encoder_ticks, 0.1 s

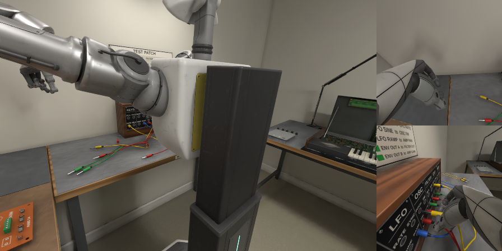R joints 101 32 -108 99 -110 96 15, 611 -133 129, 57 -4 -82, -7 -100 0, 0, tips 18 39 121, 19 62 123, 7 49 67, -11 47 60. L joints 136 108 -122 123 -98 64 -106, 500 376 335, 12 -23 -97, -89 -47 0, 5, tips 17 -35 122, 18 -66 124, 7 -47 80, -11 -43 71. Torso joints 749. Base. Camera -348 405 451, 70 -63 -32, -65 -75 6
3199,2414,821,3176,800,3137,2213,0,18,39,121,19,62,123,7,49,67,-11,47,60,3590,3281,661,3448,933,2779,838,5,17,-35,122,18,-66,124,7,-47,80,-11,-43,71,749,0,0,2048

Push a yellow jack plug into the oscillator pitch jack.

3198,2414,820,3164,797,3132,2203,0,21,65,108,24,37,108,7,48,68,-11,47,60,3591,3281,661,3448,933,2779,839,5,17,-36,122,18,-66,124,7,-47,80,-11,-43,71,749,0,0,2048
